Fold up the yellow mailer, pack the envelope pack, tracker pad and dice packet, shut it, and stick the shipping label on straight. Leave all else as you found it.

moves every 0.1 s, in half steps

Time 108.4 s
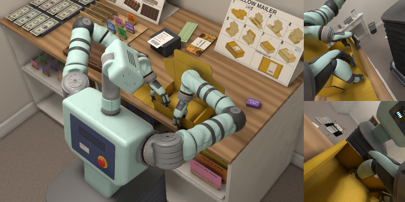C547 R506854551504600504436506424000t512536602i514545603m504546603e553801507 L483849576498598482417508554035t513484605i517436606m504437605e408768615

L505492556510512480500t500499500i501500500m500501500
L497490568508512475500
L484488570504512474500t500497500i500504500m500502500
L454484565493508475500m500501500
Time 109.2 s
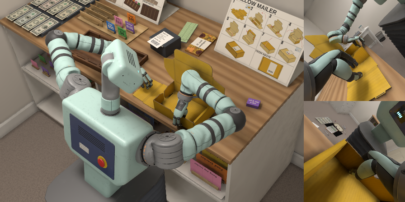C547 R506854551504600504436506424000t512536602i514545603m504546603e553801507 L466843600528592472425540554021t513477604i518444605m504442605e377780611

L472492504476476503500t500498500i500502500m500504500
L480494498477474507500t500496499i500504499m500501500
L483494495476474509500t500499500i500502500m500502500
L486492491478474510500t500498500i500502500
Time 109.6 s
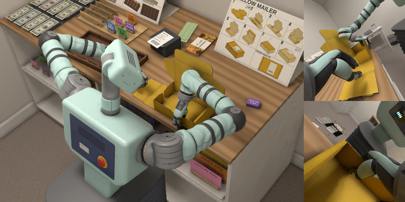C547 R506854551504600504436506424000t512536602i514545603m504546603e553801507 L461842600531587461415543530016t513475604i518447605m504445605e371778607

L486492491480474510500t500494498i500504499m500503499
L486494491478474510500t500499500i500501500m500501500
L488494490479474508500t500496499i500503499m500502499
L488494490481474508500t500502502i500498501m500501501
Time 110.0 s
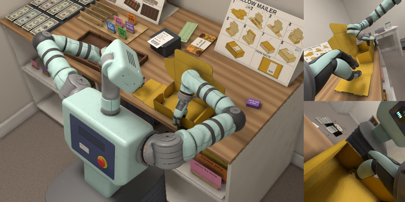C547 R506854551504600504436506424000t512536602i514545603m504546603e553801507 L459841598534582454408540505011t513471603i518450605m504447605e366776604

L487494489480474510500t500500501i500501500m500501500
L487494489480474510500t500495498i500504499m500502499
L486494491478474510500t500498500i500501500m500501500
L488494492479474508500t500501500
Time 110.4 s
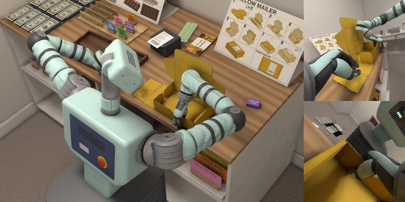C547 R506854551504600504436506424000t512536602i514545603m504546603e553801507 L455840596538577448407532479007t513470604i518451605m504448605e361773601

L488494490481476508500i500498501
L494496494489486507500
Li500499500
L501498498500500500500
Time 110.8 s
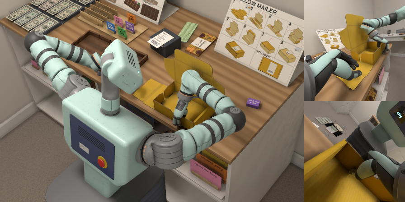C547 R506854551504600504436506424000t512536602i514545603m504546603e553801507 L454840595540574446409527469011t513472604i518449605m504448605e359771599

hold
hold
L495496496491488501500t500501500i500499500
L490494493482474505500t500497499i500502499m500501499
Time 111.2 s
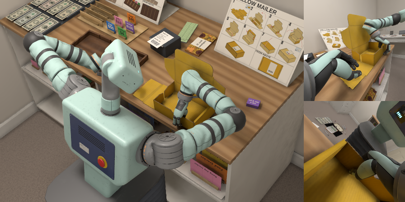C547 R506854551504600504436506424000t512536602i514545603m504546603e553801507 L453839594543572446411524462011t513472604i518449605m504448605e359770598

L487494489479472508500t500499500i500501500m500502500
L485494489479474508500t500497500i500502500m500501500
L487494489479474508500t500501501i500500501
L487496489478474510500t500498500i500501500m500501500
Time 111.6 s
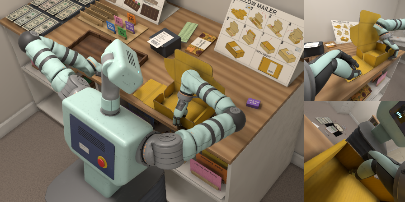C547 R506854551504600504436506424000t512536602i514545603m504546603e553801507 L450838592551565444420511441008t513471604i518450605m504450605e356767594

L487496488478474510500t501492497i500505498m500503499
L489494488481476508500t500498500i500501500m499500500
L494494492488486505500t500495498i500503499m500501499
L499498496t500493497i499505498m500502499
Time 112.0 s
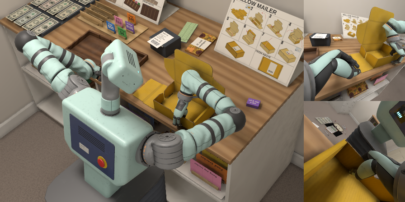C547 R506854551504600504436506424000t512536602i514545603m504546603e553801507 L449838591555561444429499430001t513466603i518453604m504451604e354763591

Lt499503501i500499501m500501501
Lt500502501i500499501m500499501
hold
Lt500504501i500499500m500499500
hold
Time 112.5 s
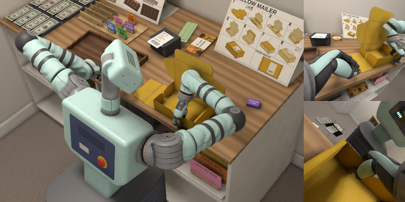C547 R506854551504600504436506424000t512536602i514545603m504546603e553801507 L449838591555561443429499430002t513467603i517453605m504451605e354764591

L502496501m500501500
hold
hold
hold
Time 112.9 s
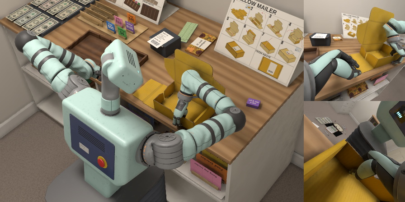C547 R506854551504600504436506424000t512536602i514545603m504546603e553801507 L449838591555561443429499430006t513470604i517452605m504452605e354764591

R503486499500500506500 L503510499491490501500
R506462500500502513500 L503520499483480501500
R508446502499504516500 L501522498481478500500
R507442504499502516500 L499522497480478502500
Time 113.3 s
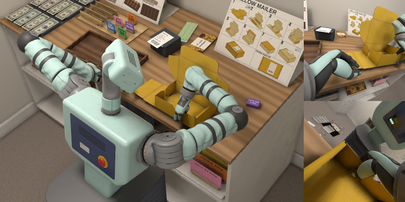C547 R507847552496600503434500425000t512535602i514545603m504546604e555798506 L449842592562555444437491422006t513470604i517452605m504452605e355766593

R506444506501500517500e503486497 L499522497479476502500
R506452506503502516500e495528494 L498522499479476500500
R508474502e493538496 L500524500481476500500
R504494499 L504522501480478502500
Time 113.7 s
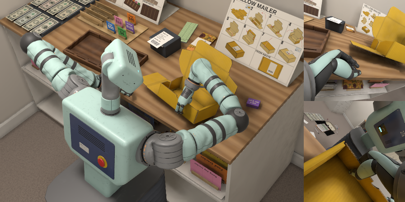C547 R508838553486599504434494425000t513535603i514545603m504545603e555800504 L450847592572546448452478415006t512470604i517452605m504452605e356770596

L517514514
L533508527497496501500
L542504532500498500500
R499502496 L539502529e528518524
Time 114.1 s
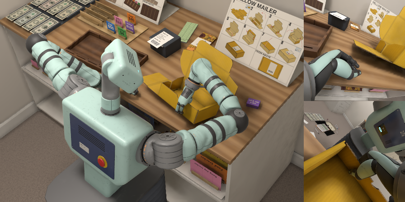C547 R508838553486599504434494425000t513535603i514545603m504545603e555801504 L456850597574544449457473414006t513470604i517452605m504452605e360775600

R496518492500498494500 L524500518e522506517
R491538489498498487500
R487544488499498483500
R491544489501498484500
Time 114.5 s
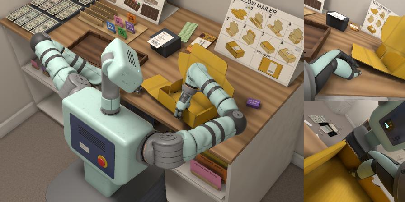C547 R507846552494600503435498424000t513535603i514545603m504545603e553804505 L459850600574544450457473414006t513470604i517452605m504452605e363776602

R494540492502500486500
R495536494502500488500
R497530495501500492500 L501496498
R499522496
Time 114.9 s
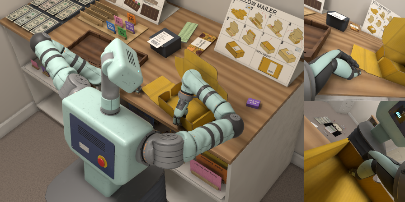C547 R506854551503600504435505424000t513536603i514545603m504545603e551808505 L459850600574544450457473414006t513470604i517452605m504452605e363776602

R499514496501500498500
hold
hold
R501510498t502518492i502488495m500497499 L474492475500502500500
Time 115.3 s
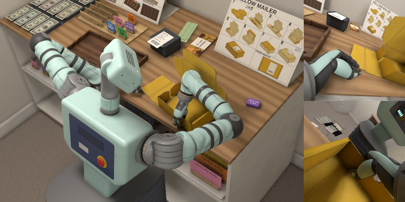C547 R506854551504600504435506424000t513535603i514545603m504544602e551808505 L459850600575544450457473414006t513470604i517452605m504452605e363776602

R501506498t500506498i501496499m500499500 L449488454
R501504496t500499500i500501500m500501500 L463490465500502500500
R501502498
R501498498m500501500
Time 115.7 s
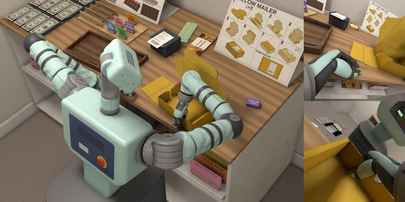C547 R506855551504600504435506424000t513533603i514546603m504545603e551809505 L452849594574544449457473414006t513470604i517452605m504452605e358772598

R501494498
R499492497t500497500i499503500m500503500
R496490499500502500500t500495500i500504500m500503500
R485490514500510500500t499489500i500510501m500507501
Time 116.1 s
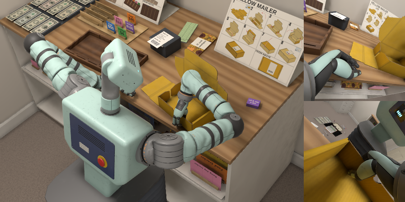C547 R506854551504600504434505425005t513531603i514548603m504548603e551808505 L452849594574544449456473414006t513470604i517452605m504452605e358772598

R473492531503520499500t499495501i502504502m500503502
R472496535503522499500i503501501
R474500529503520499500t500501501i502499501m500500501
R484500516503512499500i502499500
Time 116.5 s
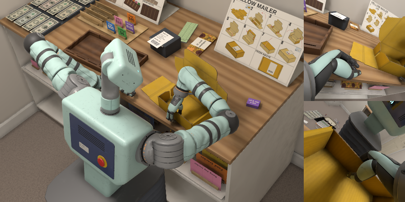C547 R500853558506600504424507436014t513526604i517552605m504552605e547809510 L452849594574544448456473414006t513470604i517452605m504452605e358772598

hold
Ri501500500
R501498496t500502500i500498500m500498500
Rt500503500i500499500m500499500
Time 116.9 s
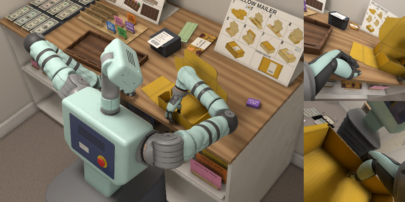C547 R500853559506600504423507437014t513526604i518552605m504552605e547809510 L452849594574544448456473414006t513470604i517452605m504452605e358772598

Rt501509498i500495499m500497499
Rt500501500i500499500m500499500
Rt500506498i500496499m500498499
Rt499498501i500500501m500499501
Rt500501500i500499500m500499500
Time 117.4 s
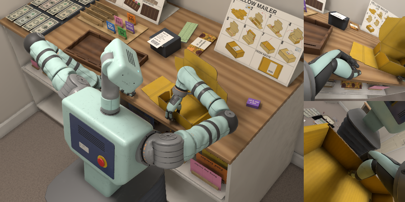C547 R500853559506600505423507437005t513532604i518548605m504549605e547809510 L452849594574544448456473414006t513470604i517452605m504452605e358772598

Rt501509497i500495498m500497499
Rt502515494i499490496m500495498
Rt500496501i500502501m500499501
Rt500498501i500501501m500501501
Rt501510496i500494497m500497498
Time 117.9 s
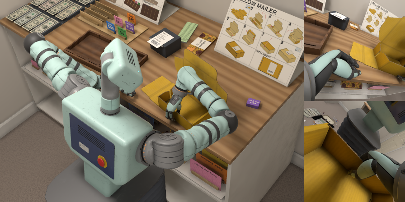C547 R500853559506600505423507437003t513533604i517548605m504548605e547809510 L452849594574544448456473414006t513470604i517452605m504452605e358772598

Rt503522490i499485493m500492496
Rt503525487i499484492m500491495
Rt503523488m501492496
R501496496500496500500e498506506
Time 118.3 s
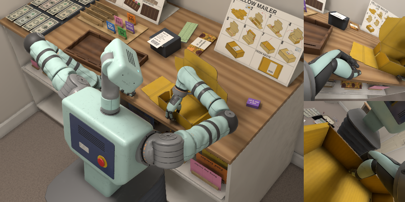C547 R500853559506600504423507437000t513536603i519546604m503546604e547809510 L452849594574544448456473414006t513470604i517452605m504452605e358772598

R501496496500490500500
R499496497500488500500m500493497
R501494498500490500500
R501496496500490500500
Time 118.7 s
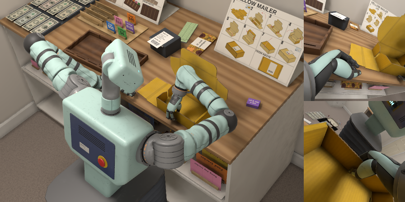C547 R500853559505600505428507431000t514536603i520545604m504546604e546809512 L452849594574544448456473414006t513470604i517452605m504452605e358772598

R501498496500488500500
R501498496500488500500
R501500496500490500500
hold
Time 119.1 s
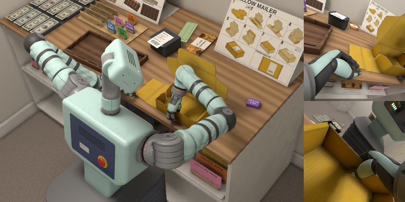C547 R500854559504600505434507425000t514536603i520545604m504546604e545808513 L452849594574544448456473414006t513470604i517452605m504452605e358772598

hold
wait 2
L499496497
hold
hold
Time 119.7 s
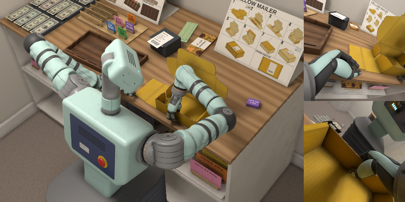C547 R500854559505600505434507425000t514536603i520545604m504546604e545808513 L452849594574544448456473414006t513470604i517452605m504452605e358772598

R503476499500498506500 L499498497
R504456501500500513500
R506450502501500515500
R508450502501500515500
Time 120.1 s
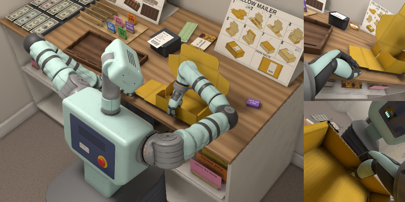C547 R501846559497600505434501425000t514535603i520545604m504546604e547805512 L452849594574544448456473414006t513470604i517452605m504452605e358772598

R511450506501502515500
R508454507500500513500
R505472504499500508500
R503488499
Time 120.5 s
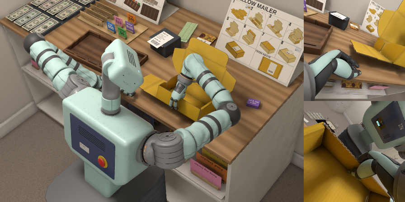C547 R502838561487599505434495425000t514535603i520545604m504546604e549800512 L452849594574544448456473414006t513470604i517452605m504452605e358772598

hold
hold
L518498510
L536502524
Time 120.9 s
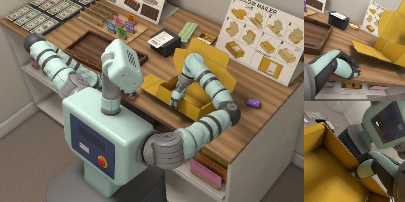C547 R502838561487599505434495425000t514535603i520545604m504546604e549800512 L452849594574544449456473414006t513470604i517452605m504452605e359773599

L543502529
R499502497501500498500 L540502525502498501500
R494524492501500490500 L523500514
R488546486501498484500
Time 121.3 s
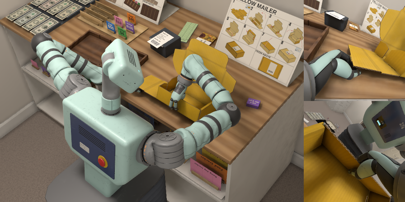C547 R502841560490599505434497425000t514535603i520545604m504546604e548802512 L461850601574544449457473414006t513470604i517452605m504452605e364777603

R487550488502498482500t503524487
R492546491501500484500 L499496497
R496540492500500487500 L501496498
R498534493499500491500
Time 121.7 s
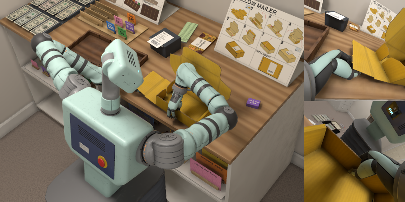C547 R500850559501600505434505425000t515535603i520545604m504546604e546807513 L461850601574544449457473414006t512470604i517452605m504452605e364777603

R497524495
R499518496498500499500
hold
Lt501499501
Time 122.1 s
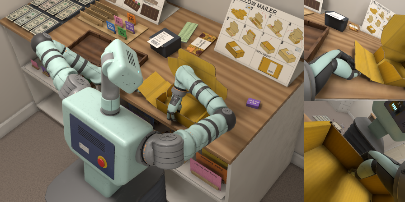C547 R500854558504600504434505425000t515535603i520545603m504545603e545808513 L461850600574544449457473414006t512470604i517452605m504452605e364777603

R501512496
hold
Lt502500500
hold
L504492499504506499500i500499500m500499500
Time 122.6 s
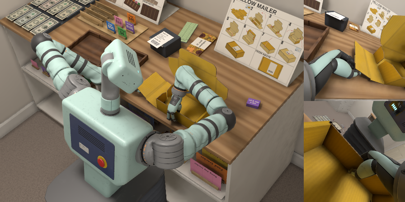C547 R500854558504600504434505425000t515535603i520544603m504545603e545808513 L461850601574544449457473414006t512470605i517452605m504452605e364777603

L512486502512520495500
L515482505518528495500
L515482505520528496500
L516480503520528496500t502500499i500499500m500499500
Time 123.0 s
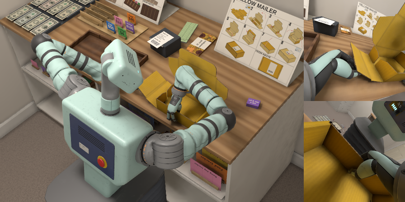C547 R500854558504600504435505425000t515535603i520544603m504545603e545808513 L463847602566549442441485421007t513471605i517451605m504451605e364778603

L515480500520528496500
L512480495521528494500t502502499i500498500m500498500
L509478490521528494500t500502500
L508478488523528495500t499502500i501496501m500498500
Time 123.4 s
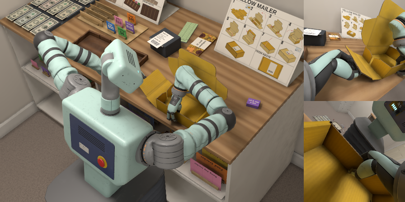C547 R500854558504600504435505425000t515535603i520544603m504545603e545808513 L465844602556555438427498432009t514472604i517450605m504450605e367775605

L508480488523528493500
L507480485523528493500t499502500i501496501m500498500
L507478485523526493500
L508478488521526492500t499502500i500496500m500498500
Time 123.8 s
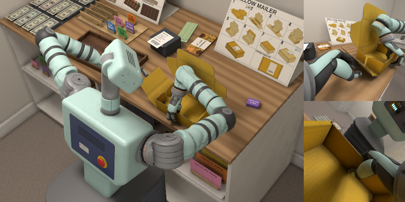C547 R500854558504600504435505425000t515535603i520545603m504545603e545808513 L466840599545565439414514452014t513474604i518446606m504447605e369772606

L510480488521526492500
L512484489522526490500t500502500i500496500m500498500
L511484491523526488500
L511486491521526488500t500503500i500497500m500497500
